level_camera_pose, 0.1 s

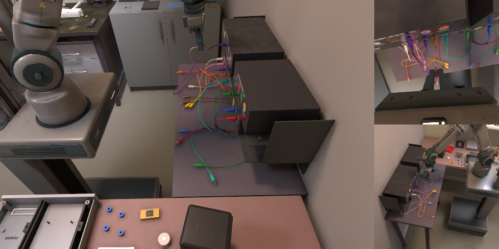R 32 380 787, 13 99 0, -11 1 -99, 11. Base. Camera 1427, -3 70 71, 100 4 0
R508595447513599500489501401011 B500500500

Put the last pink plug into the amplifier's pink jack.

R511597449513599501501501400000
